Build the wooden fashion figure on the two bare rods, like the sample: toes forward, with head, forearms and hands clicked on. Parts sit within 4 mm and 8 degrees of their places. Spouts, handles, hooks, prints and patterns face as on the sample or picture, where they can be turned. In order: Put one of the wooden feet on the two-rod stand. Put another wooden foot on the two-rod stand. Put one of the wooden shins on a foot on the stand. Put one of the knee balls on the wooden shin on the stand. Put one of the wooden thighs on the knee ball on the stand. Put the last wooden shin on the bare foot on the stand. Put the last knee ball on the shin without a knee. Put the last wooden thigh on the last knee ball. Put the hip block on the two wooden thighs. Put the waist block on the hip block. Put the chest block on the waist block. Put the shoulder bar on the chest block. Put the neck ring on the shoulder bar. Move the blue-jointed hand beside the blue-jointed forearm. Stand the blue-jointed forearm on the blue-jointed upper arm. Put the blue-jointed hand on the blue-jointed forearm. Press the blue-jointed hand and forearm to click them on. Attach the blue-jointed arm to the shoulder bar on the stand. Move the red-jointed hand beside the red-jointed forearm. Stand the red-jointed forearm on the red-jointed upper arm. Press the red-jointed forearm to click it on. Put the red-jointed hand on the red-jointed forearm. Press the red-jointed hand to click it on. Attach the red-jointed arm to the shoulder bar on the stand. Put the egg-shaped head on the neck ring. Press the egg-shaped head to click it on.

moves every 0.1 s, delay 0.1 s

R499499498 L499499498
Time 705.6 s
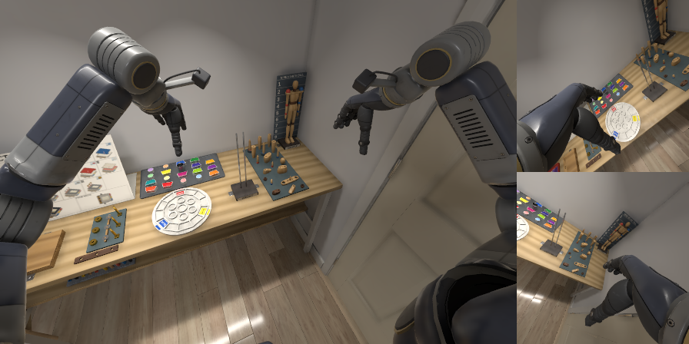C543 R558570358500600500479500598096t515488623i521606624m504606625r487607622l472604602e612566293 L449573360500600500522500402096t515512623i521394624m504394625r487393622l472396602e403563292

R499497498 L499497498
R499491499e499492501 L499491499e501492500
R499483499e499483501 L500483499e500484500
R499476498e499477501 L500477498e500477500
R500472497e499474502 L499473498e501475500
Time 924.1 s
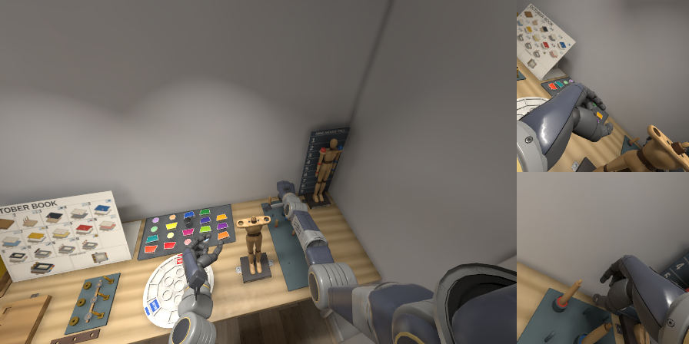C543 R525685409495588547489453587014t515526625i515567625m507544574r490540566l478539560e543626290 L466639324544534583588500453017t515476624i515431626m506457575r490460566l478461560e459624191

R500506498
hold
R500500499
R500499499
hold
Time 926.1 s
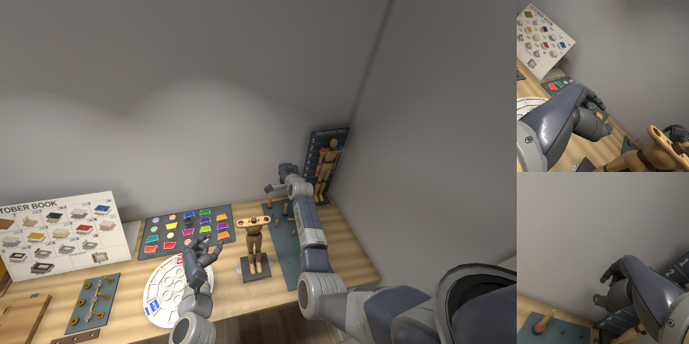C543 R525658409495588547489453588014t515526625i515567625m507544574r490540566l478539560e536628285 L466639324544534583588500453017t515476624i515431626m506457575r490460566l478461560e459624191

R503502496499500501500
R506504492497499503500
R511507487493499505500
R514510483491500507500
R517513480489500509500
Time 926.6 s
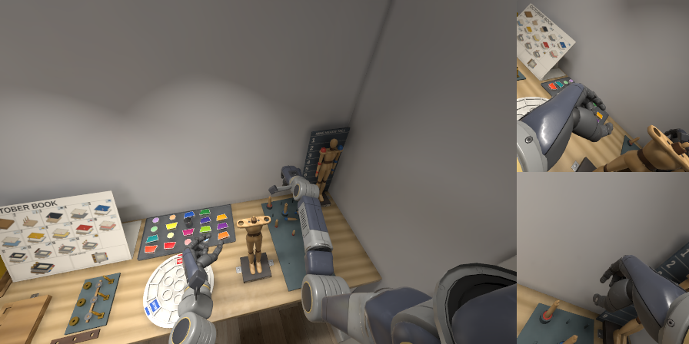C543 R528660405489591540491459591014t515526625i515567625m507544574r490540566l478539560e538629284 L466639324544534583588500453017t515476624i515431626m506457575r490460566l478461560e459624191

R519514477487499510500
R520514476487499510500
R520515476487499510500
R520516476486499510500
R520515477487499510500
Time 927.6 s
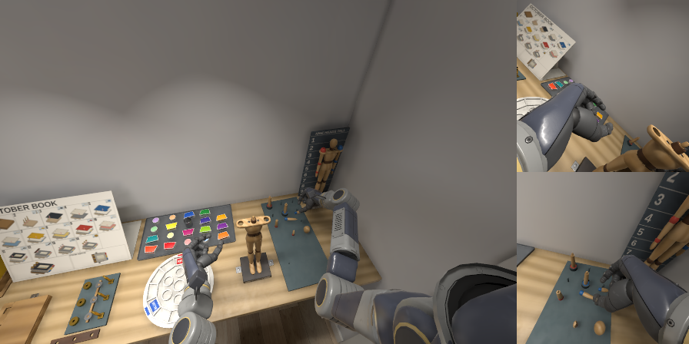C543 R546675382458591500496498600014t515526625i515567625m507544574r490540566l478539560e546630283 L466639324544534583588500453017t515476624i515431626m506457575r490460566l478461560e458624191

R500500498499500500500
hold
R500499499
hold
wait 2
R501504500501501500500
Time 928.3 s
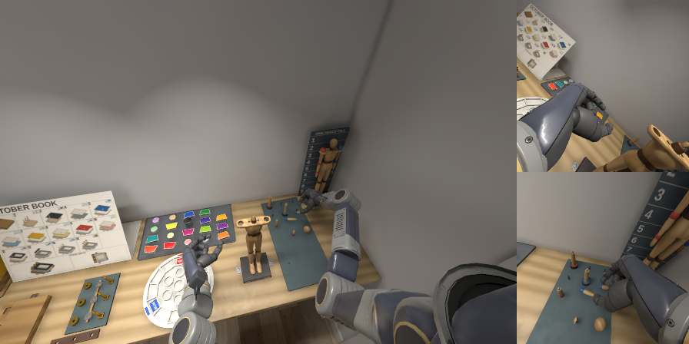C543 R546676382458591499496499600014t515526625i515567625m507544574r490540566l478539560e546630283 L466639324544534583588500453017t515476624i515431626m506457575r490460566l478461560e458624191

R502510501503501499500
R503519503504502499500
R503526504505502499500
R498529504505502499500
R492528504504502499500
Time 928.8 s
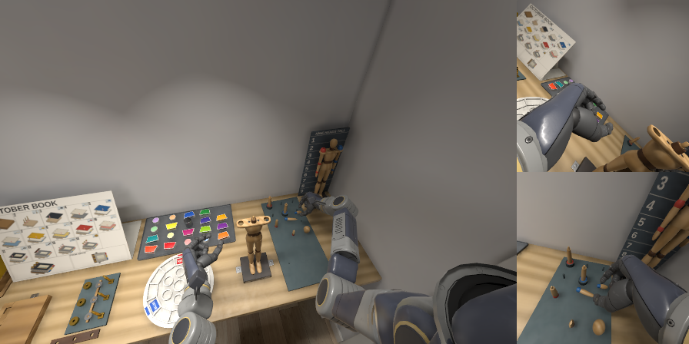C543 R548684384459591505498494600014t515526625i515567625m507544574r490540566l478539560e546630283 L466639324544534583588500453017t515476624i515431626m506457575r490460566l478461560e459624192

R491522502
R493513500501500499500
R496505499
R498500499
hold
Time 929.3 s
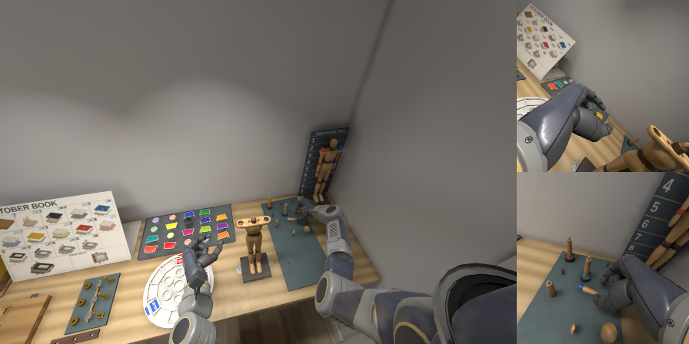C543 R544694385460591509500491600014t515526625i515567625m507544574r490540566l478539560e546630283 L466639324544534583588500453017t515476624i515431626m506457575r490460566l478461560e459624191

hold
hold
R496505501
R492511502501500500500
R489515502
R487516501
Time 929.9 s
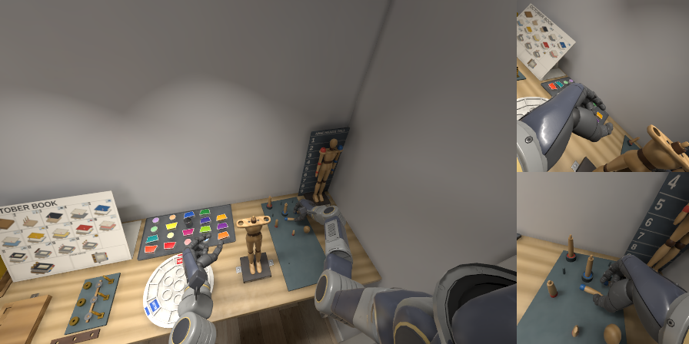C543 R543697386460591509500490600014t515526625i515567625m507544574r490540566l478539560e546629285 L466639324544534583588500453017t515476624i515431626m506457575r490460566l478461560e458624192

R490513500
R494509499
R497504499
Rt500502499
hold
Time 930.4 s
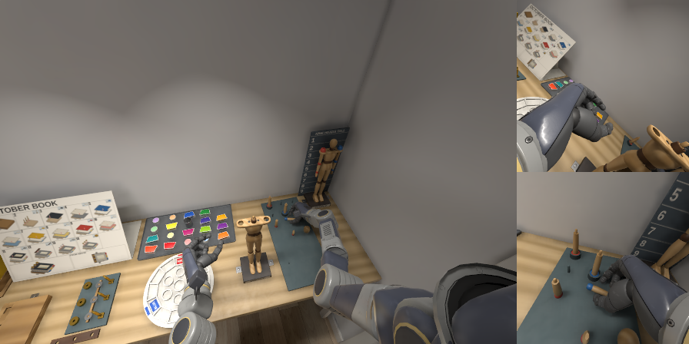C543 R539702387460591509500490599015t515526625i515567625m507544574r490540566l478539560e545628288 L466639324544534583588500453017t515476624i515431626m506457575r490460566l478461560e459624192

hold
Rt500504500i500496500
Ri500495500
hold
Rt500505500i500495500
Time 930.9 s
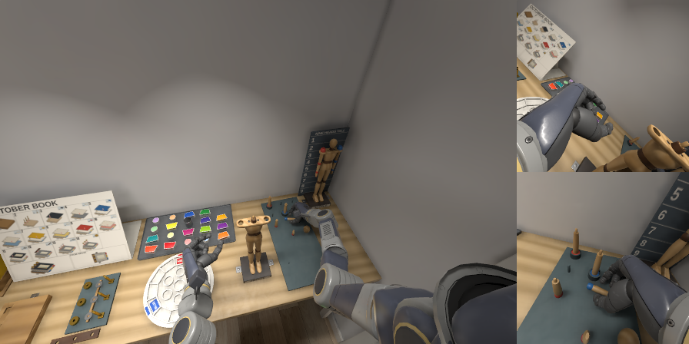C543 R539702387460591509500490600013t515526624i515565625m507544574r490540566l478539560e546628288 L466639324544534583588500453017t515476624i515431626m506457575r490460566l478461560e458625192

Rt500506500i500495500
Ri501495500
Rt500507499i501495500
Rt500508499i501495500
Rt500509499i500495500
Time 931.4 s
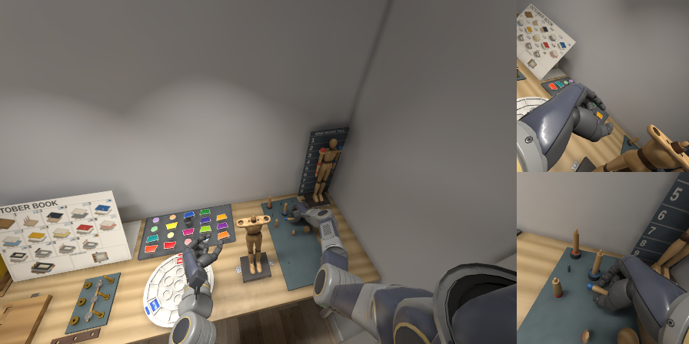C543 R539702387460591509500490600008t515527625i516558626m507544574r490540566l478539560e546628288 L466639324544534583588500453017t515476624i515431626m506457575r490460566l478461560e458625192

Ri500495500
Rt500510499i500496500
Rt500506499
Rt500510497i501494498m500500499r500500499l501500499
Rt501513496i502493497m500500497r500500497l501500497
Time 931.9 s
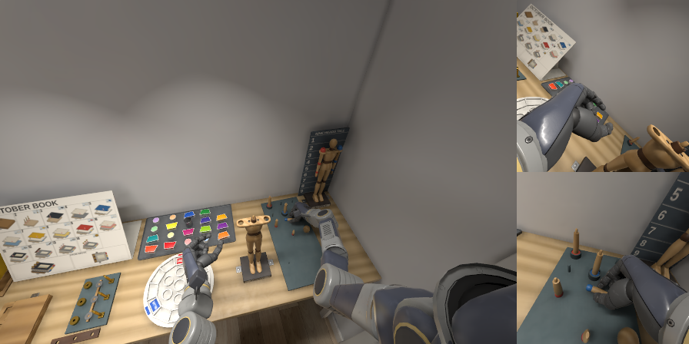C543 R539702387460591509500490600004t515529626i516553626m507544574r490540566l478539560e546628288 L466639324544534583588500453017t515476624i515431626m506457575r490460566l478461560e458625192

R498503499t501514496i501493497
R498495499i501492498m500500497r500500497
R498484499m500500497r500500497l500500498
R499470499t501508498i502491497m500500497
R500459499t500506499i501494498m500500497r500501498l500501498
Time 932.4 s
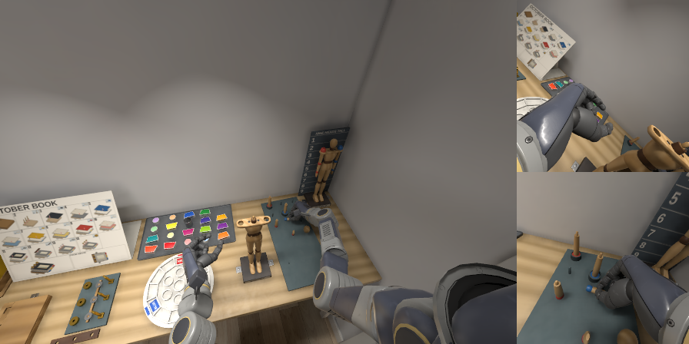C543 R538699386460591509500490600000t515538623i517549625m507544570r490540562l479539557e545629285 L466639324544534583588500453017t515476624i515431626m506457575r490460566l478461560e458625191

R499455498t500507498i501493497m500500497r500501498l500501498
R500463498t501508498i501493497r500501498
R500482499t501510497i502491496m500501498r500501498l500501498
Ri502491496m500501498r499501498l500501498
R500500500m500501498r499501498l500501498
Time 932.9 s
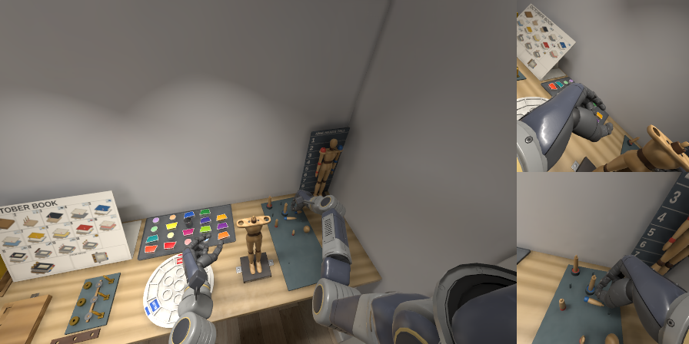C543 R538681386460591509500490599000t515538624i517549625m507544566r490541559l479540554e544631281 L466639324544534583588500453017t515476624i515431626m506457575r490460566l478461560e459624192

Rt501504499i500496499m500500497r500501497l500501498
Rt500501499i499498499m500500499r500501499l500500499
Rm500499502r500500501l501499501
Rt500501499i500498499m500499503l500500501
Rt500499500i499506502m500499505r500500503l501499503
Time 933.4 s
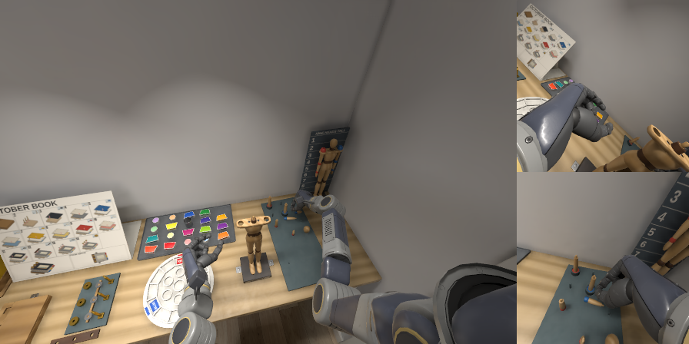C543 R538681386460591509500490599000t515536624i517548624m507545564r490543557l478541552e544631281 L466639324544534583588500453017t515476624i515431626m506457575r490460566l478461560e459624191

Rt500493500i498516502m500500506r500499504l500499503
Rt500490500i498519501m500500506r500498507l501498506
Ri499516500m500500506
Ri499509500m500500502r500499505l500499504
Rt500499500m500500502r500500502l500500502
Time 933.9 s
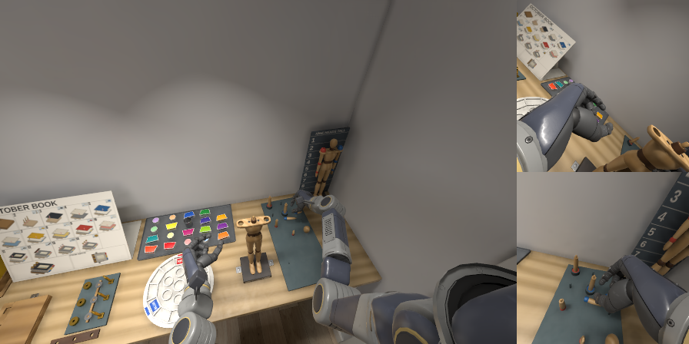C543 R538681386460591509500490599012t515527624i516564626m507544572r490540564l479539558e544631281 L466639324544534583588500453017t515476624i515431626m506457575r490460566l478461560e459624191

hold
hold
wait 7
R503505499499499501500
R507513500498499503500
R511521501498498506500
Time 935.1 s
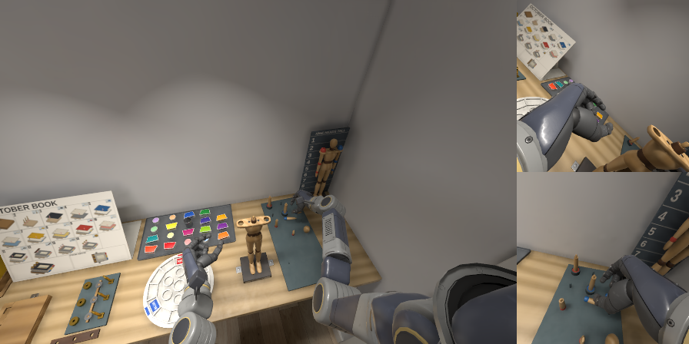C543 R539682386460591508499491600015t515526624i515568626m507544574r490540566l479539560e544631281 L466639324544534583588500453017t515476624i515431626m506457575r490460566l478461560e459624192

R514526500498498507500
R513522500498498505500
R509514500498499503500
R504506499
hold
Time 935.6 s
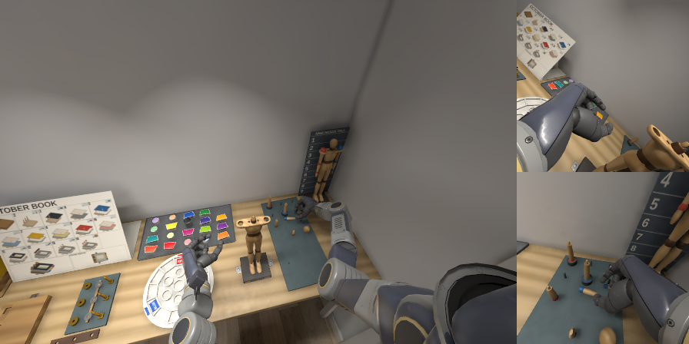C543 R544693387451587503497495600015t515526624i515568626m507544574r490540566l479539560e549626290 L466639324544534583588500453017t515476624i515431626m506457575r490460566l478461560e458624191

R499499499500500500500
hold
hold
hold
hold
R496505499
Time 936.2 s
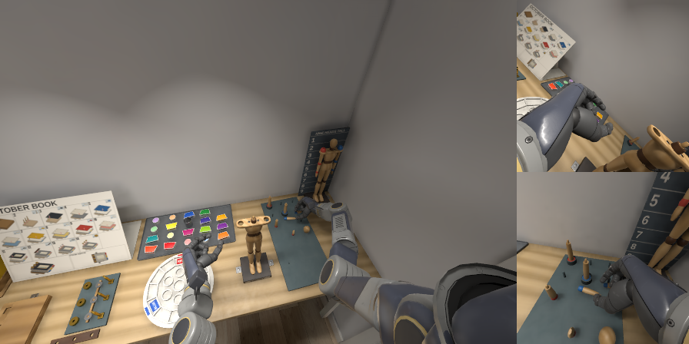C543 R545694387450587503497495600015t515526624i515568626m507544574r490540566l479539560e549626291 L466639324544534583588500453017t515476624i515431626m506457575r490460566l478461560e458624191

R491511499
R487516499
R486517499
R488513499
R492508499
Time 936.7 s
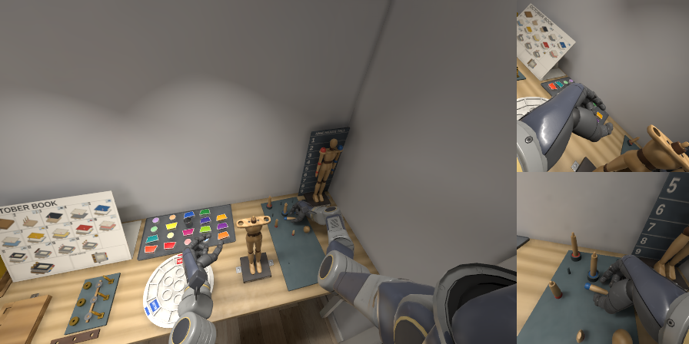C543 R539701387450587503497495600015t515526624i515568626m507544574r490540566l479539560e549624293 L466639324544534583588500453017t515476624i515431626m506457575r490460566l478461560e459624191

R496504499
Rt500501501
Rt500502501
hold
Rt500505500i500494500
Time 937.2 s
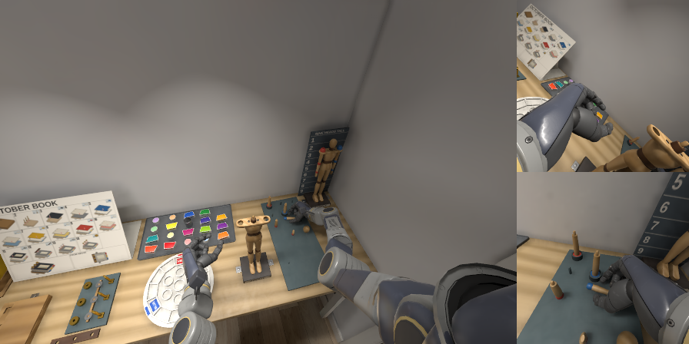C543 R538702388450587503497495600015t515525625i515568626m507544574r490540566l479539560e549623296 L466639324544534583588500453017t515476624i515431626m506457575r490460566l478461560e458625192

Rt500507500
Ri501493500
Rt500508499i501493499
Rt500509499i501493500
Rt500510499i501494500
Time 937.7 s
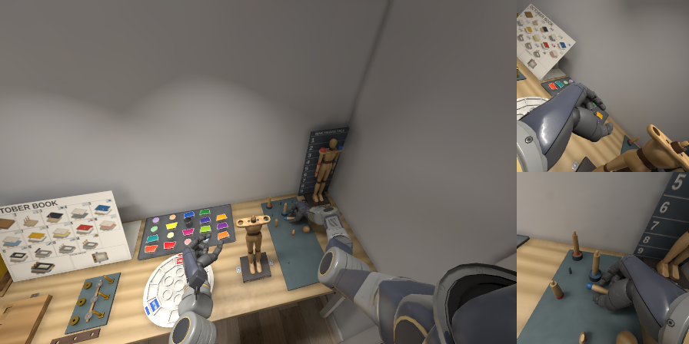C543 R538702388450587502497495600009t515527625i516559626m507544574r490540566l479539560e549623296 L466639324544534583588500453017t515476624i515431626m506457575r490460566l478461560e458625192

Ri501495500
Rt500511498i501494499
R498502499t499511498
R498495499t500509498
R498485499t500512497i501491497m500500498r500500498l500500498
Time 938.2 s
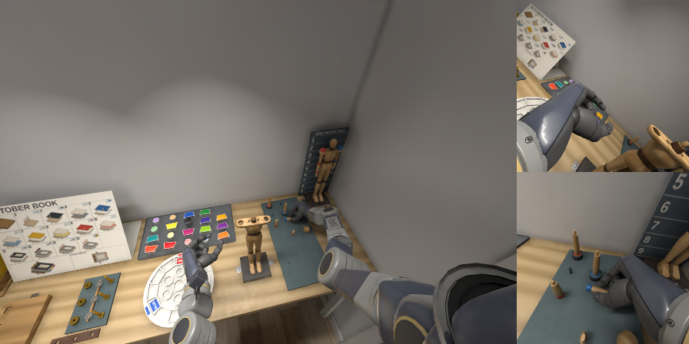C543 R538702387450587502497495600002t515532626i517555626m507544574r490540566l479539560e549623295 L466639324544534583588500453017t515476624i515431626m506457575r490460566l478461560e458625192

R499471499t502512496i502487495m500500497r500500497l501500497
R499460497t500506498i500495498m500500497
R499455497t500506498i500495498m500500497r500500497l501501497
R499456498501499500500t501507498i501494498m500500497r500500497
R499463500503497496500t501508497i501492497m500500497l500500498
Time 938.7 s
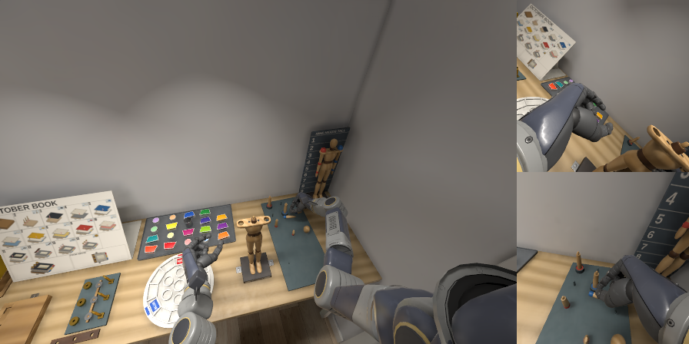C543 R538684387451587503497495600000t515539624i517550625m507544570r490540562l479540556e546628287 L466639324544534583588500453017t515476624i515431626m506457575r490460566l478461560e459624192

R497471501505495493500t501509497i502491497m500500497r500500497l500500498
R496481501507493490500t501510497i502491496m500500497l500500498
R496489500509492488500t501506499i501494498m500500497r500501497l500501498
R495492500509491488500t500502499i500499499m500500497l500501498
R495493500509491488500m500501499r500502499l500501500
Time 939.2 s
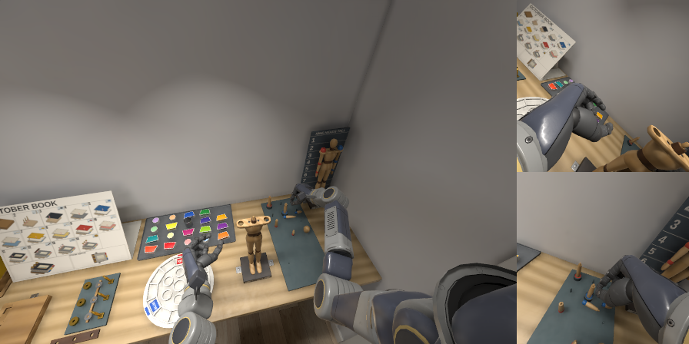C543 R537673388465593509484484597000t515539624i517550625m507544565r490541558l479540553e545630283 L466639324544534583588500453017t515476624i515431626m506457575r490460566l478461560e459624191

R496494499509492487500m500500501r500501501
R496494499510492487500m500500503l500500502
R496493500510491488500r500500502
R496493500509491488500
R495494500509492487500t500501501i500501501m499500507r500498507l501498506
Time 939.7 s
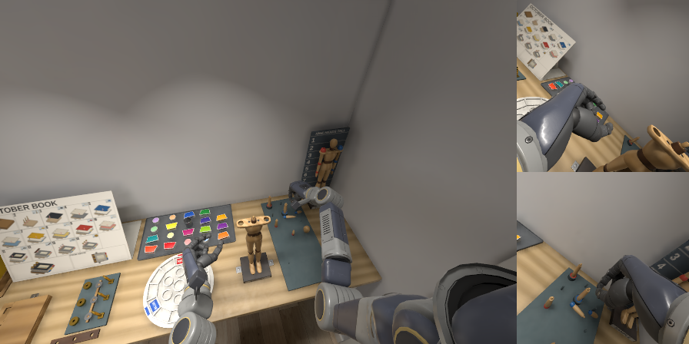C543 R536669389486596522463474589000t515539623i517550625m507544567r490542560l478541554e545632279 L466639324544534583588500453017t515476624i515431626m506457575r490460566l478461560e459624191

R495494499509492487500
R496494499509491488500t500502501
R497494500509492488500t500505500i499498499m500500502
R496494499509492487500t500504499i500494498
R496494499509491487500t501508497i501490497m500500498r500501498l500501498
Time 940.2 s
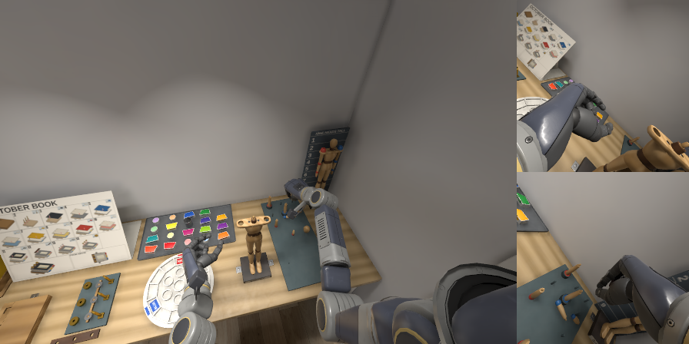C543 R534666390504593538443471577000t515540625i517552626m506544574r490540566l479539560e545633276 L466639324544534583588500453017t515476624i515431626m506457575r490460566l478461560e459624192

R496495499509491488500t501504498i501494498m500500497r500500497l500500497
R497495499509492488500m500500497
R497495499510492487500t501504499i500499500m500500497r500500497l500500498
R497495500509492487500m500500499r500501499l500501500
R496494500509492488500m500500501r500501500
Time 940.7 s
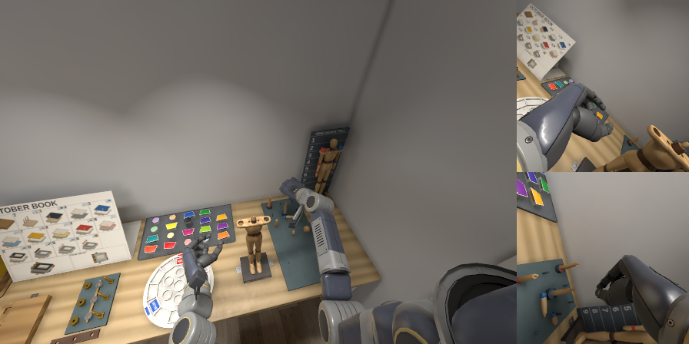C543 R533663390518582555425476561000t514538625i517549625m506544570r490540562l479539557e546634272 L466639324544534583588500453017t515476624i515431626m506457575r490460566l478461560e459624192

R496495499509491488500t501506498i501498499
R497496499509491488500i501497499m501500500r499500500l500500499
R498495500509492487500t501505498i501498499m500500498r499500499
R497495499509492487500t500503499i500501500m500500499r499500500
R497496499510492488500t500504499i500500499m500500501r500500501l501500501
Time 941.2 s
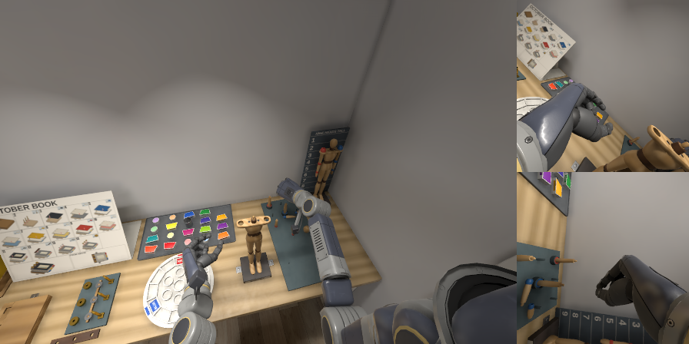C543 R531660391526566571412486545000t515539624i518549625m506544570r490541562l478540556e547635269 L466639324544534583588500453017t515476624i515431626m506457575r490460566l478461560e459624192

R497500499509491488500
R498506500508492488500
R498519500507494491500t501504499i500501500
R498530499504496494500
R500528499
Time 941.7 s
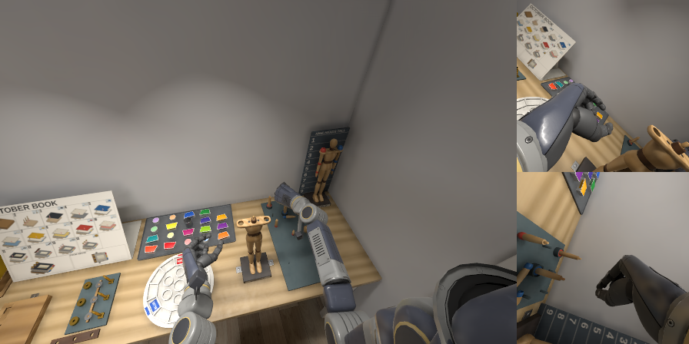C543 R530665392527549583405499531000t514538625i518549625m506544571r490541563l479540557e549635267 L466639324544534583588500453017t515476624i515431626m506457575r490460566l478461560e459624192

R500519499
R500510499
hold
hold
Rt500503498i500502500
hold
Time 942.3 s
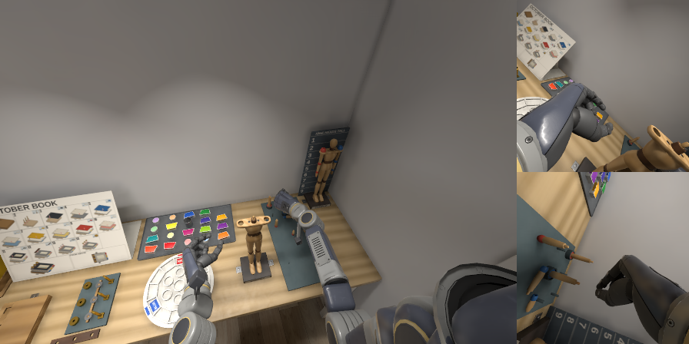C543 R530673392527548583405500531000t515538625i518549625m506544571r490541563l479540557e549635267 L466639324544534583588500453017t515476624i515431626m506457575r490460566l478461560e459624192

R500499499i500501500
R500499499501500500500t500505498i500500499m500500499r500500499
Rm500500498r500500498l500500499
Rl500500498
Rt501505499m500500498
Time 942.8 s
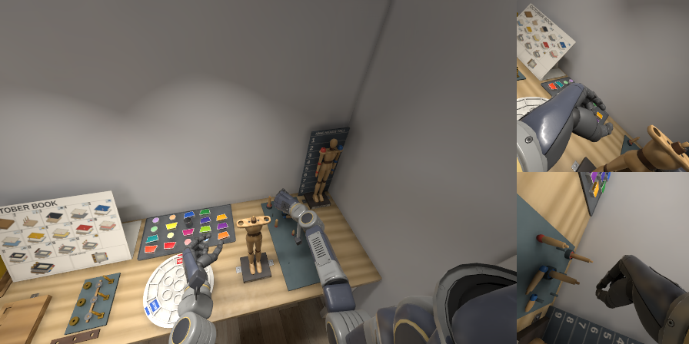C543 R530672392527547584405500531000t514538624i518548625m506544570r490541562l479540557e549635267 L466639324544534583588500453017t515476624i515431626m506457575r490460566l478461560e459624192

Rt501500500i500506501m500500501r500500501l501500500
Rt500492500i498517502m500500503r500500502l500500502
Rt500487500i497523502m500500505r500499503l500500503
Ri498517500r500500502l500500502
Rt500493500i499508499r500500502l500500502
Rr500500502
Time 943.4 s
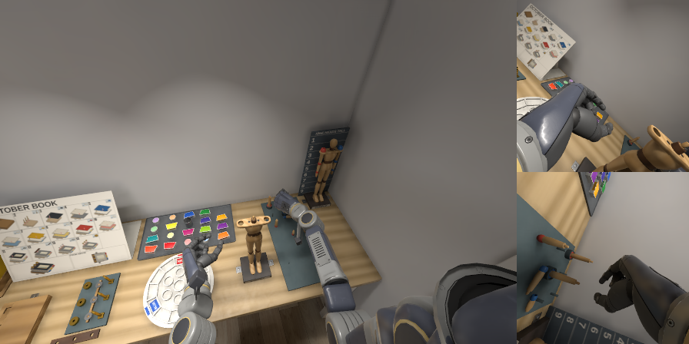C543 R530672392527547584405500531014t514527624i516568627m506544574r490540564l478540558e549635267 L466639324544534583588500453017t515476624i515431626m506457575r490460566l478461560e459624192

Rt501500500
Ri499500500
Rt500501501l501499500
hold
Rt500501500
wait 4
R501500499498501502500i500498499
R502500499497503505500t501504499i501494498m500500499r500500499l500500499
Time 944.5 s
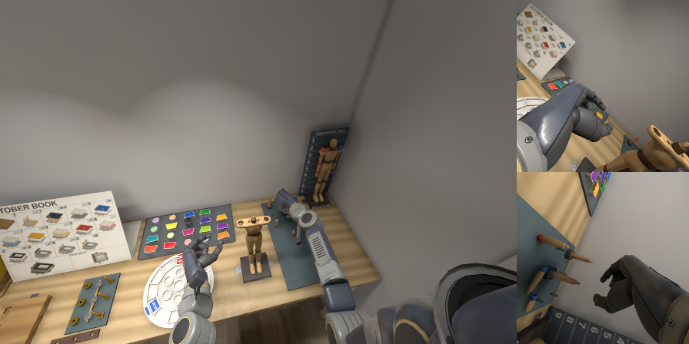C543 R530672392527547584405500531015t515526624i515569626m506544574r490540566l479539559e549635267 L466639324544534583588500453017t515476624i515431626m506457575r490460566l478461560e459624192

R504501498495505509500t500502500i500497500m499500500r500501500l500501500
R506502498493506511500i500499500
R506502499492507512500t500504499i500497499m500500499r500500498l500500499
R506503499492508513500t500501500i500500501m500500501r500499500l500499500
R507503498492508513500t500501500i500499500m501500500r500499500
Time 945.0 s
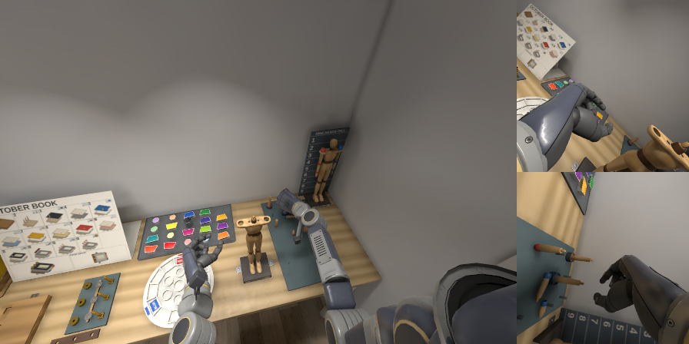C543 R532674392525561575409488540011t515529624i515565625m506544574r490541566l479540559e549635268 L466639324544534583588500453017t515476624i515431626m506457575r490460566l478461560e459624192

R507503498492507513500t500504499i500496499m500500499r500500499l500500499
R507503498492507513500t500499501i500499500m500500501r500501500l500500501
R507503498491508514500t500503499i500497499m500500499r500501499l500501500
R507503499491508513500t500498501i500503501m500500501r500500501l500500501
R507503499492508513500i500503501
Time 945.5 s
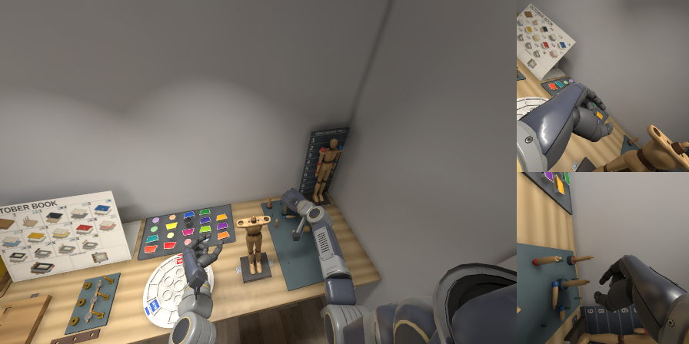C543 R536677390517577561421474556008t515531624i515563625m506543574r490540565l478539559e549634270 L466639324544534583588500453017t515476624i515431626m506457575r490460566l478461560e459624192

R507504498492508513500
R507504498492507513500i499502500
R507503498492507513500
R508503499492508513500
R507504498491508513500
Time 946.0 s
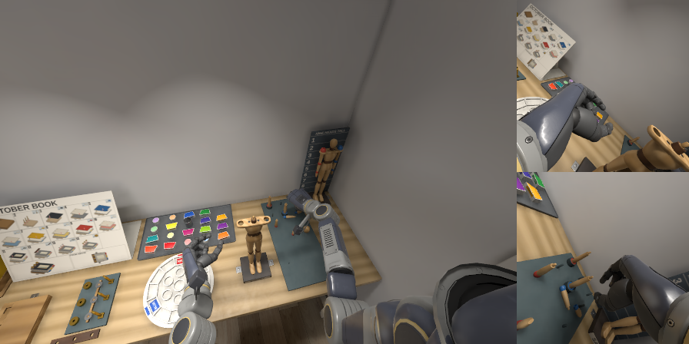C543 R540680390504588546438466571010t515530624i515566626m506544574r490540566l478539559e549634273 L466639324544534583588500453017t515476624i515431626m506457575r490460566l478461560e459624192

R507504498491507513500
R508504499492507513500
R508504499492508513500
R508504498492508513500
R507504498492507513500
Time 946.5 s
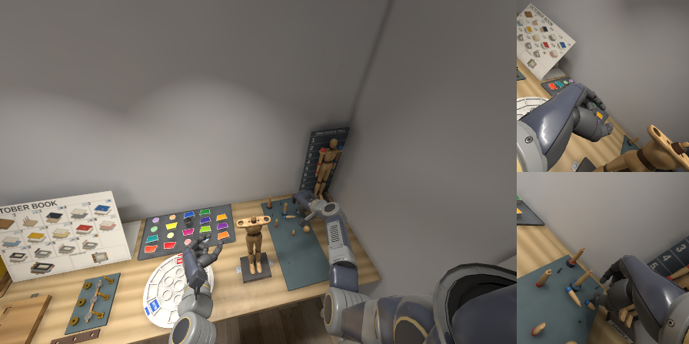C543 R543683389487594532458466584010t515530624i515566625m506544574r490540566l478539559e549632277 L466639324544534583588500453017t515476624i515431626m506457575r490460566l478461560e459624191

R508504498492507513500
R508505498492508513500
R507504498491508513500
R506506498491507513500
R501512499493507511500
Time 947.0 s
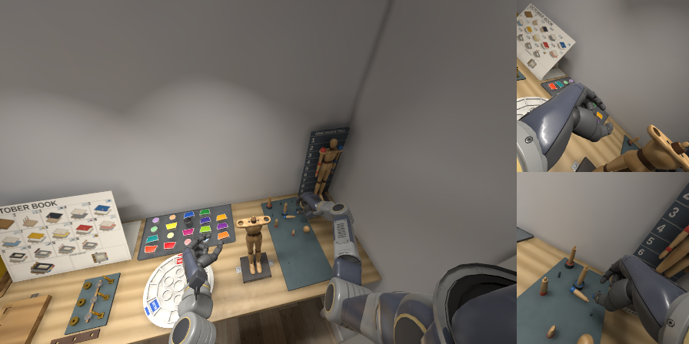C543 R546686388467592520479472594010t515530624i515566625m506544574r490540566l478539559e551631281 L466639324544534583588500453017t515476624i515431626m506457575r490460566l478461560e458624191

R494518500494506509500
R491517500497503505500
R491513500
R494507500500500500500
hold
